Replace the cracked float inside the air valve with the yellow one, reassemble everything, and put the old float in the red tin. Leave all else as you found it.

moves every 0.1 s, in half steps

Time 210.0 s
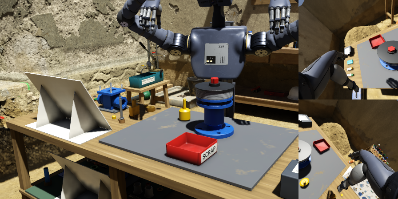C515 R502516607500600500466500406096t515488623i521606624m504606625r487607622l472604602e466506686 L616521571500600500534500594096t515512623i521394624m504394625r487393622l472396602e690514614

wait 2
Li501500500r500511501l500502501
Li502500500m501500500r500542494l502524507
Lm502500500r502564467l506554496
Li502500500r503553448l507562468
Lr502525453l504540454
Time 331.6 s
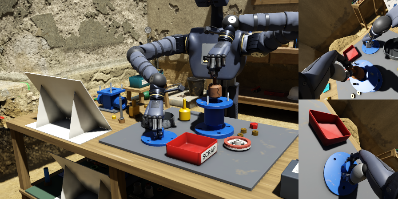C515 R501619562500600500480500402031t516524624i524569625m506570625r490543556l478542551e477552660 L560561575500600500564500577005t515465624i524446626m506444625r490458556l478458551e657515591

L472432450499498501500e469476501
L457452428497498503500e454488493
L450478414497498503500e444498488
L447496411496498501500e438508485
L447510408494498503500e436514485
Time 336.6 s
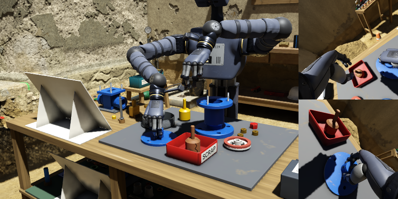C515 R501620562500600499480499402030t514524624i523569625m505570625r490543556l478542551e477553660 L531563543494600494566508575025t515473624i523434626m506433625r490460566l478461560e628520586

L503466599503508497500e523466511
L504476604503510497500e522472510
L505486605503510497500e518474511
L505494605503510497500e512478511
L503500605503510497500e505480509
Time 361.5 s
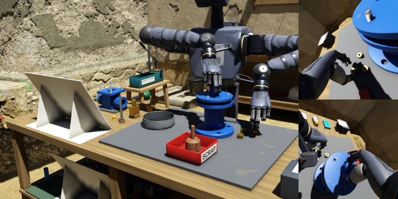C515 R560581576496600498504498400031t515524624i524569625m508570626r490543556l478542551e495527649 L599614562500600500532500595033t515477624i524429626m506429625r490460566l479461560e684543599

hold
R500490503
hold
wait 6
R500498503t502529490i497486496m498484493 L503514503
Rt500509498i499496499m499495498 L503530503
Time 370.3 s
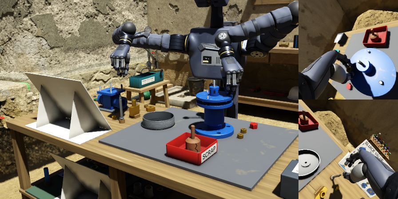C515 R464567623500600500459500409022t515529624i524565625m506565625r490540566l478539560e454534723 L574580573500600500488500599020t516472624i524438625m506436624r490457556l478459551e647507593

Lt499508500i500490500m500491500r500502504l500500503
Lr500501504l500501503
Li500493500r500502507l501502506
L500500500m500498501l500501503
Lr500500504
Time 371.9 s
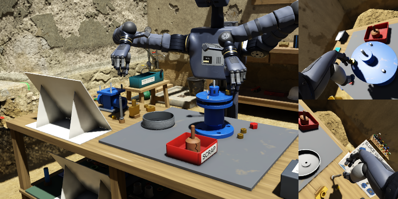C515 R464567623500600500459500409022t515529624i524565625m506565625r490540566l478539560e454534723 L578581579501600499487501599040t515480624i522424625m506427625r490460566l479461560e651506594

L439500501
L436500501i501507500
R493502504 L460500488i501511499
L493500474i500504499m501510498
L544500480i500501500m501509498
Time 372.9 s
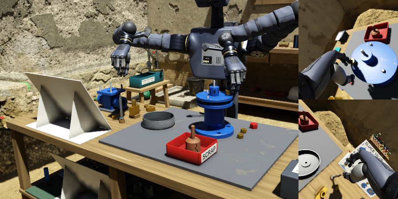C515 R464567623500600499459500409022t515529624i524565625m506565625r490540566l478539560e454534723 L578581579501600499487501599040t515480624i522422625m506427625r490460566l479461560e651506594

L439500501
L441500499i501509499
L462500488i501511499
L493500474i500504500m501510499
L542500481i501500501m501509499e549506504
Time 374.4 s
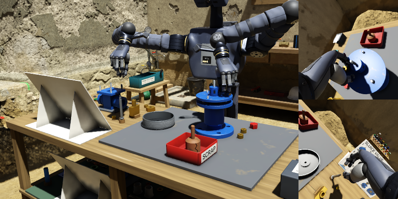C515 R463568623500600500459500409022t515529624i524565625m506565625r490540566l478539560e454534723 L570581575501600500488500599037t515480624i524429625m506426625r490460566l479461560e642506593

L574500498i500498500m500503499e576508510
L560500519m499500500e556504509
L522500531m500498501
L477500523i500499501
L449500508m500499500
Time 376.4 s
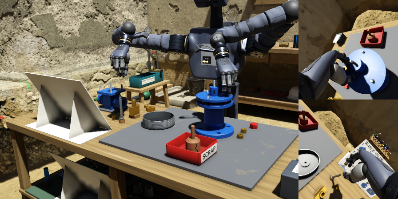C515 R463568623500600499459500409022t515529624i524565625m506565625r490540566l478539560e454534723 L570581575501600500488500599037t515480624i524429625m507427625r490460566l479461560e642506593

L574498498m500503499
L560502519m500499500
L521500529i500499500
L477500523
L449500508
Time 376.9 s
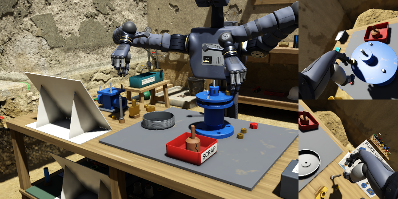C515 R464567623500600500459500409022t515529624i524565625m506565625r490540566l478539560e454534723 L578581579501600499487501599040t516480624i522422626m507427625r490460566l479461560e651507594

L439500501e438488497
L441500499i501509499
L462500488i500511499m501504500
L494500473i500504500m501510499
L541500480i500500501m500509499
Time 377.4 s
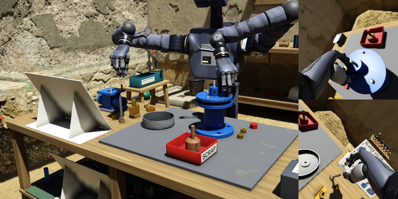C515 R463568623500600499459500409022t515529624i524565625m506565625r490540566l478539560e454534723 L570581575501600500488500599037t515480624i524429625m506427625r490460566l479461560e642506593

L574500498i500498500m500503499
L560500519m500499500e556500512
L522500531e515492508
L476500524e472490498
L452500506e451492493
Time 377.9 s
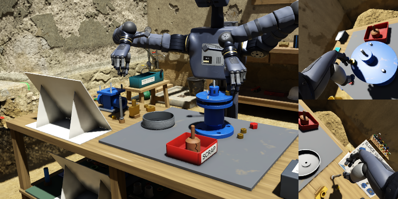C515 R464567623500600499459500409022t515529624i524565625m506565625r490540566l478539560e454534723 L578581579501600499487501599040t516480624i522422625m506427625r490460566l479461560e651506594

L462500478e472500493
L481502464i501508500e493506495
L497500473500502500500i500507500
L502498490i500502500
Li501500500
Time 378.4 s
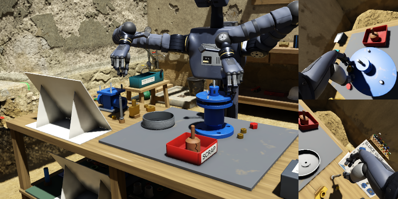C515 R464567623500600500459500409022t515529624i524565625m506565625r490540566l478539560e454534723 L574581574500600500488500599037t516480624i524428625m506427625r490460566l479461560e647507593

Li500499500
L503500500
L519500507
L536500513
L531500526
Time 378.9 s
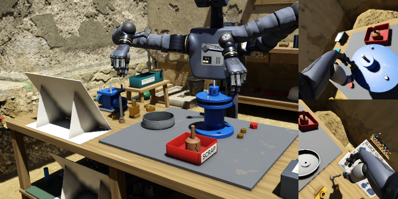C515 R464567623500600500459500409022t515529624i524565625m506565625r490540566l478539560e454534723 L579581576500600500488500599038t516480624i524427625m506427625r490460566l479461560e651507594

L512500532
L479500521
L453500507
L440500502
L438500502e444490497
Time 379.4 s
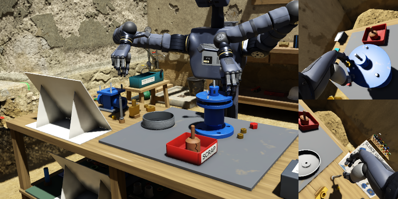C515 R465567622500600500459500409022t515529624i524565625m506565625r490540566l478539560e454534723 L572582578501600499487501599044t516480624i524421626m505420626r490460566l479461560e645506593

L461498486i501510499
R495500507 L494498473m501510498
L544500480i500501500m500508498
L577502499i500499500m500502499
R507498496 L560500519m500499500
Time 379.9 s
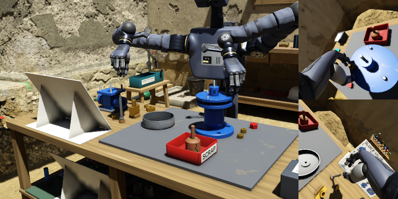C515 R464567623500600500459500409022t515529624i524565625m506565625r490540566l478539560e454534723 L579582576500600500488500599037t515480624i524428625m506428624r490460566l479461560e650508593

L522498531i500499500m500498501e515492508
L486498523e484486503
L470500508
L480502483
L488500468t499497500i502505500m500503500
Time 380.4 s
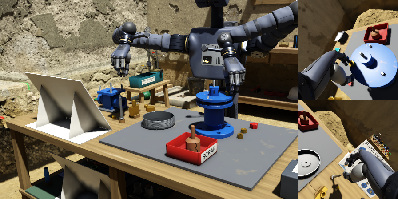C515 R464567623500600500459500409022t515529624i524565625m506565625r490540566l478539560e454534723 L577581577500600500488500599039t516480624i523425625m506427625r490460566l479461560e650506594

L486500472t500497500i501502500m500502500l500500499
L480500483500496500500t500492499i500502500m500505499r500499498l500500498
L483500493500468500500t501488498i499504499m500506498r500500497l501500497
L495500497500438500500t500501500i500501500m500501500r500500501l500500501e436488498
L499500499500426500500t500498500i500504500m500502500r500500501l500499500
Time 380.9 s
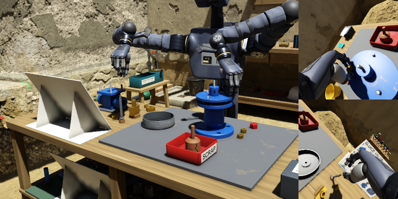C515 R464567623500600500459500409022t515529624i524565625m506565625r490540566l478539560e454534723 L574582573500600500458500591027t515473623i523429625m506432624r490460565l479461558e641506593

L500498500500424500500t500506501i500501500m500497501r500500502l500500501
L500500500500424500500t500503501i500501500l500500501e441500500
L501500499499428499500
L501500501499456499500
L501500501500486500500
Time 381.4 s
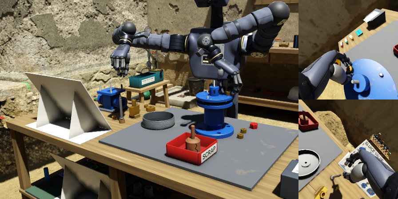C515 R464568623500600500459500409022t515529624i524565625m506565625r490540566l478539560e454534723 L574582574501600500416501555031t515476624i524430625m506430625r490460566l479461560e627506592

hold
Lt500495500i500504500m500504500
Lt500489500i500510500m500511500
Lt500495499i500502500m500502500l500500499
Lt500499500i500502500m500502500l501500500
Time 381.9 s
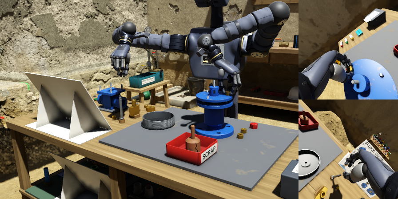C515 R464567623500600500459500409022t515529624i524565625m506565625r490540566l478539560e454534723 L574581574500600500417500555020t515471625i524436625m506436625r490460566l479461559e627506592

L500500500t500498499i500501500m500501500
Lt501493498i500505499m500505499r500500499l500500499
Lt501487497i499507498m500506498r500500497l500500498
Lt501486496i499507498m500506498l501500497
L500500500500506500500r500500497
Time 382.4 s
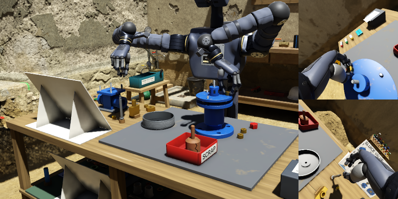C515 R464567623500600500459500409022t515529624i524565625m506565625r490540566l478539560e454534723 L574582574501600500417501556016t515469624i524438625m506438625r490460563l479461557e627507592

L501500499500542500500r500500497l501499497
L501500499500580500500r500500497
L501500499500596500500r500500497l500500498e575494503
L501500499500600500500r500500497l500500498
L501500499500600500500e598514504
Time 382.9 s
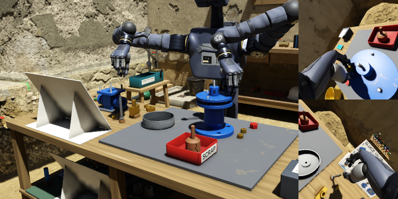C515 R464567623500600499459500409022t515529624i524565625m506565625r490540566l478539560e454534723 L574582574501600500480500598016t515469624i524438625m506439625r491460559l479461554e642506592

L501500499501600501500
L501500499500600500500r499499498l500499498e604536511
L500500500500600500500
L500500500500596500500
L501500499501590501500e567538515
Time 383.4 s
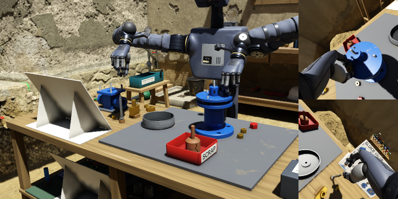C515 R464567623500600500459500409022t515529624i524565625m506565625r490540566l478539560e454534723 L574582574501600500566500575016t516469624i524438625m506439625r490460557l479460552e668516595

L500498497501562501500r500498499l500499499
R499500501 L499498499499524501500
hold
L499498499500500500500
hold
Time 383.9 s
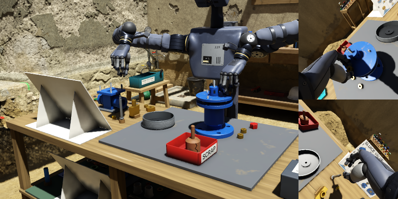C515 R464567623500600500459500409022t515529624i524565625m506565625r490540566l478539560e454534723 L574582574500600499579500561016t516469624i524438625m506439625r490458556l478459551e673519597

hold
Lt499489497i499505498m500503498r500499500
Lt499495499i500502499m500502499
Lt500501500i500499500m500499500r500501500
Lt500502500i500498500m500498500r500501500
Lt500502500i500497500m500497500
Lt500503500i500496500m500496500
Lt500504499i500495500m500494500r500501502l500501502
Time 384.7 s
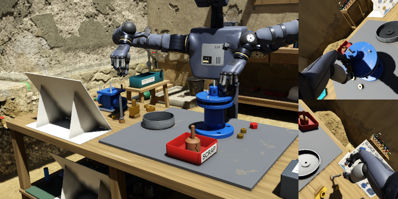C515 R464567623500600500459500409022t515529624i524565625m506565625r490540566l478539560e454534723 L574581573500600499579500561023t516473624i524435625m506436625r490458556l478459551e673519596

Lt499504500r500501506l500502505
Lt499502500r500501506
hold
Lt500501500i500497500m500497500r500500502l501501503
L501488501r500500502
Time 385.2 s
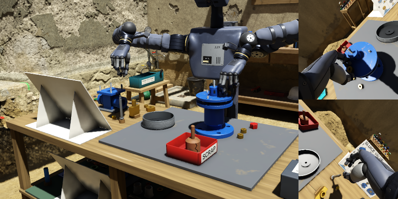C515 R464567623500600500459500409022t515529624i524565625m506565625r490540566l478539560e454534723 L574581573500600499579500561031t515476624i524431625m506431625r490459562l478461556e672519596

L501468501r500500502l501501502
L513466475500502500500t500501500r500500502l500500502
L530480441500506500500r500500502
L539514427500510500500
L538554428500514500500
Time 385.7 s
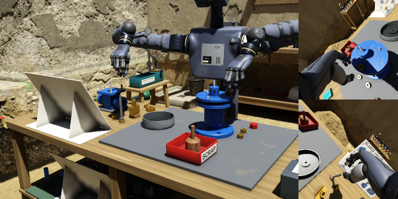C515 R464567623500600499459500409022t515529624i524565625m506565625r490540566l478539560e454534723 L579577564500600499582500558034t515477624i524428625m506429625r490460565l479461559e677522598

L527584446500514500500
L516600470500514500500
L506608489500514500500
L503610497500512500500
L500594500500512500500e489544485
